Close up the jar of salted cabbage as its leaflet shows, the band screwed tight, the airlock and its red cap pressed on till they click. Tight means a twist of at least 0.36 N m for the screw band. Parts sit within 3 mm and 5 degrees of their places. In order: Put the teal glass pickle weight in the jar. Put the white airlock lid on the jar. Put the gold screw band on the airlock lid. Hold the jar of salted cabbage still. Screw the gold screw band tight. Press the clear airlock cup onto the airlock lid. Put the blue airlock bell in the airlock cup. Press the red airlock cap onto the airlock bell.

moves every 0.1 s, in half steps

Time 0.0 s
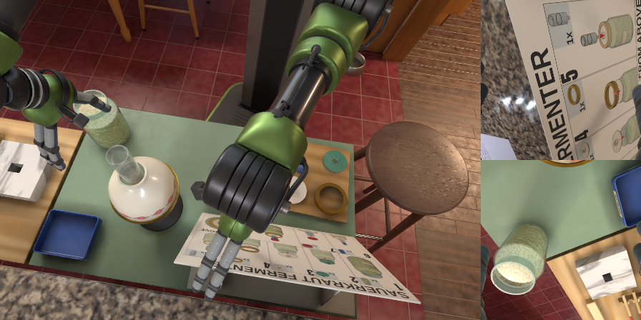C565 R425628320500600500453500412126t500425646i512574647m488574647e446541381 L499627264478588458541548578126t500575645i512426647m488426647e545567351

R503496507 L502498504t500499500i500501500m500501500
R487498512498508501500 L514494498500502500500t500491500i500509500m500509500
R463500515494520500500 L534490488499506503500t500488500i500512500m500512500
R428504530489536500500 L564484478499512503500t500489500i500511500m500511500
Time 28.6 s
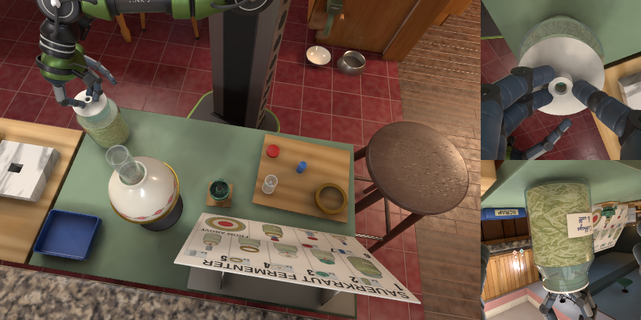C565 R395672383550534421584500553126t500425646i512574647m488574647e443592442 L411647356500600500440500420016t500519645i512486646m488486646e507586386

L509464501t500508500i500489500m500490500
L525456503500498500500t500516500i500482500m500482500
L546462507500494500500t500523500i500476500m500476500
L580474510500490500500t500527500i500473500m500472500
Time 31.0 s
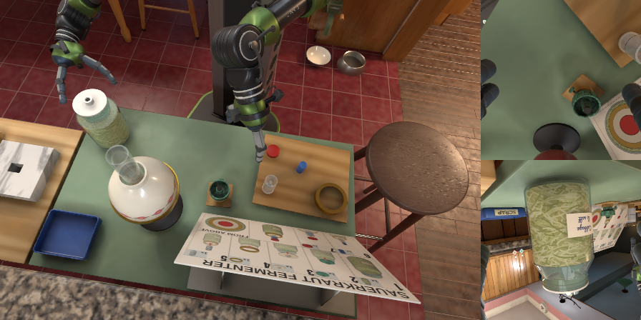C565 R395672383550534421584500553126t500425646i512574647m488574647e443592442 L512651334499600501551501414112t500565646i512436647m488436647e559587414

L577514466499456498500
L579514465499456498500
L578514464499456498500
L580514463499454498500
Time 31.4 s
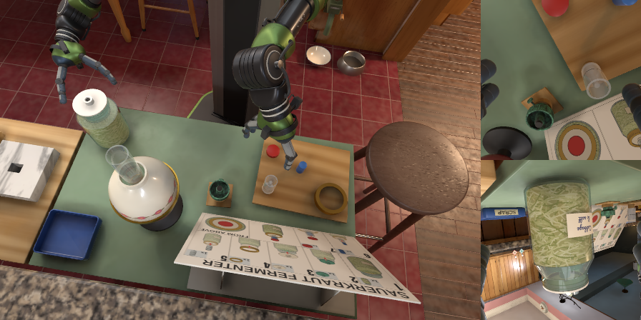C565 R395672383550534421584500553126t500425646i512574647m488574647e443592442 L526654328499600501573501432112t500565646i512436647m488436647e552588416

L582514462499454498500
L585516461499454498500
L589516459499456498500
L593518458499456498500
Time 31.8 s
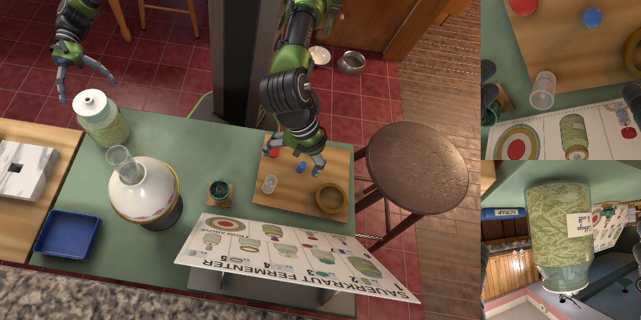C565 R395672383550534421584500553126t500425646i512574647m488574647e443592442 L541657321499600500590501456112t500565646i512436647m488436647e544589412

L597522456499456498500
L602530454499454498500
L604540453499456498500
L598556455499458498500
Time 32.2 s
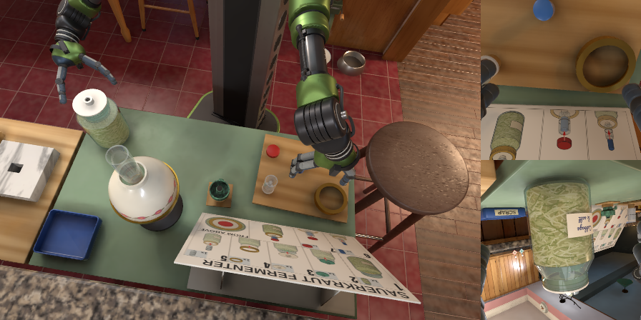C565 R395672383550534421584500553126t500425646i512574647m488574647e443592442 L559662313499600500598501482112t500565646i512436647m488436647e540591401

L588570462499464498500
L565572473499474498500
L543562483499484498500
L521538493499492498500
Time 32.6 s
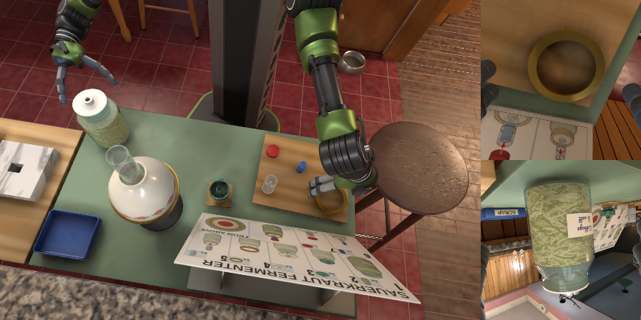C565 R395672382550534421584500553126t500425646i512574647m488574647e443592442 L572675307499600500600501500112t500565646i512436647m488436647e541592388

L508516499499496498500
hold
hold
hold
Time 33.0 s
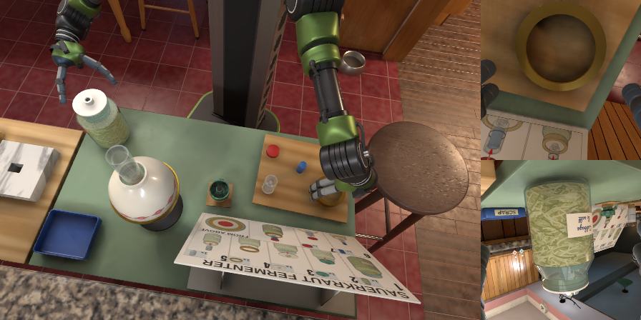C565 R395672383550534421584500553126t500425646i512574647m488574647e443592442 L573677307500600500600500502112t500565646i512436647m488436647e541592386

hold
hold
R508500488 L499500520500498500500
R516500472 L498500542500496500500
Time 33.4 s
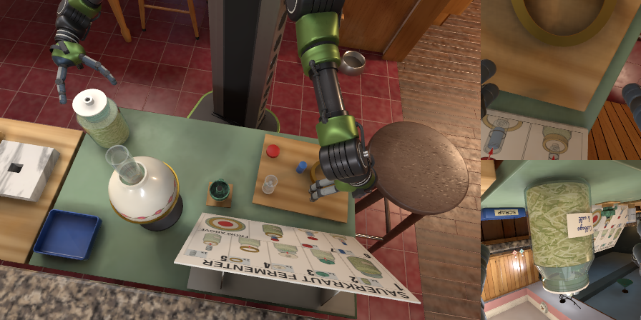C565 R395672382550534421584500553126t500425646i512574647m488574647e443592442 L573677307500600500600500503112t500565646i512436647m488436647e541592387

R529502454 L496502564500492500500
R535502442 L495504571500492500500
R541502436 L496516558500492500500
R542502433 L498530538500492500500
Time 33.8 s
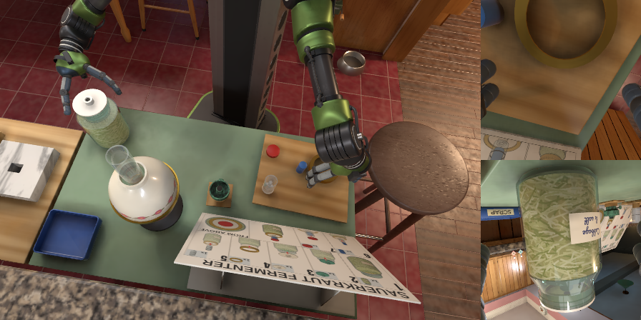C565 R401672372551534421584500554126t500425646i512574647m488574647e446592443 L572678319500600500600500507112t500565646i512436647m488436647e539592396

R544502432 L499542520502494499500
R542500433 L501544508502494499500
R537500444 L501530502
R529498456
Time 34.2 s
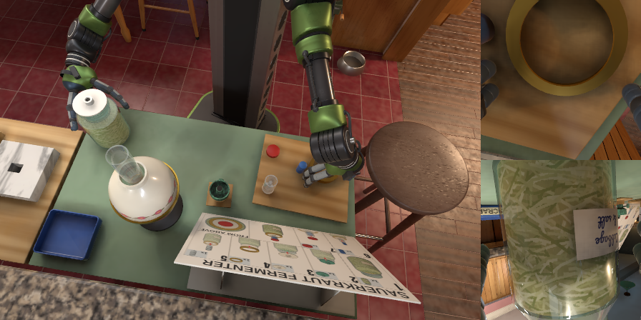C565 R409673360551535421584500554126t500425646i512574647m488574647e447592445 L572685321500600501599500511112t500565646i512436647m488436647e539592395

R518498475
hold
hold
hold
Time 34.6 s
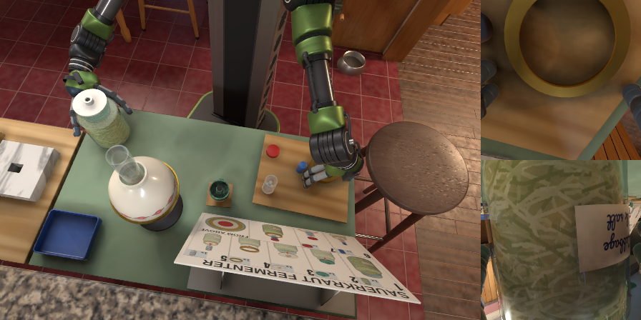C565 R411673357550534421584500554126t500425646i512574647m488574647e447592445 L572686321500600501599500511112t500565646i512436647m488436647e539592394

hold
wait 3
Lt500492500i500508500m500508500
L500500504498502501500t500488500i500511500m500511500
L502500504498500501500t500488500i500511500m500511500
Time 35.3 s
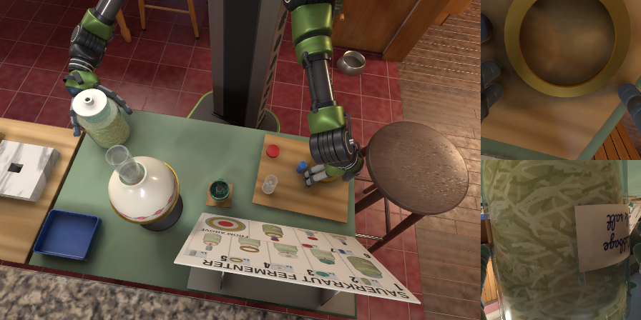C565 R411673357550534421584500553126t500425646i512574647m488574647e447592445 L572686321500600500599500511100t500559646i512442647m488442647e539592395

Lt500488500i500511500m500511500
Lt500488500i500511500m500512500
Lt500498500i500501500m500501500
Lt500492500i500506500m500506500
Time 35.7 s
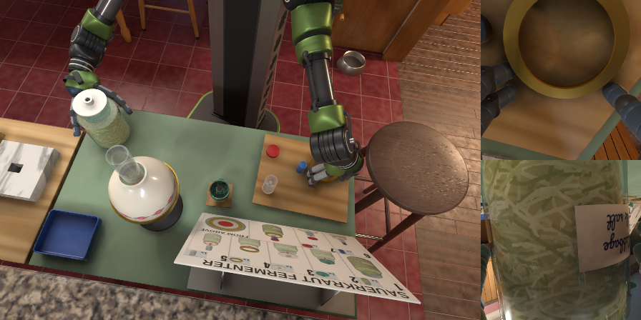C565 R411673357550534421584500553126t500425646i512574647m488574647e447592445 L572686321500600500599500511076t500546646i512453647m488454647e539592395

Lt500497500
Lt500492500i500506500m500507500
Lt500499500i500502500m500502500
Lt500494500i500504500m500504500
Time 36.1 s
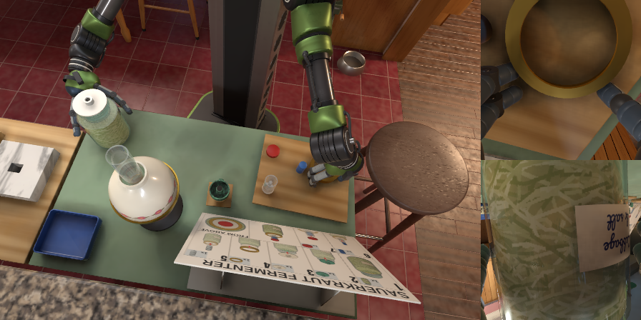C565 R411673357550534421584500553126t500425646i512574647m488574647e447592445 L572686321500600500599500511066t500541646i512457647m488458647e539592395

Lt500497500
Lt500495500i500505500m500505500
Lt500495500i500505500m500505500
Lt500500499i500500499m500505500
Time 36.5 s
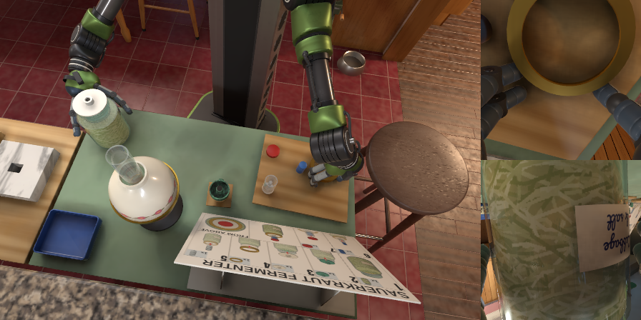C565 R411673357550534421584500553126t500425646i512574647m488574647e447592445 L572686321500600500599500511058t500537646i512461647m488462647e539592395

Lt500501500i500498500m500505500
Lm500505500
Lt500501500m500505500
Lm500505500
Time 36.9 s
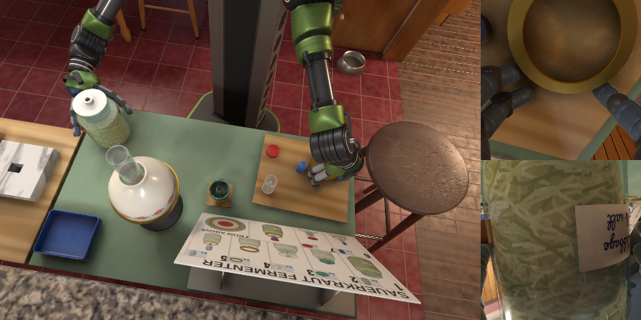C565 R411673357550534421584500553126t500425646i512574647m488574647e447592445 L572686321500600500599500511057t500538646i512459647m488468647e539592395

Lm500506500
Lm500506500
Lm500506500
Lm500506500
